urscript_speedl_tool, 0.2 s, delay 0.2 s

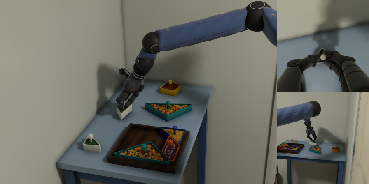R -105 859 1652, -40 87 29, 59 0 81, 6, tips 0 -17 176, 15 11 178, -15 11 177. Base. Camera 931, -2 44 90, 100 4 0

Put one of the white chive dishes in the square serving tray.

speedl(in_tool([-0.148, -0.102, -0.157, 0.06, -0.01, -0.10]), a=5)
rq_move(255)
set_thumb([0.000, 0.010, -0.005])
set_index([0.000, -0.006, -0.001])
set_middle([0.000, -0.005, 0.000])
set_base([0.000, 0.000, 0.00])
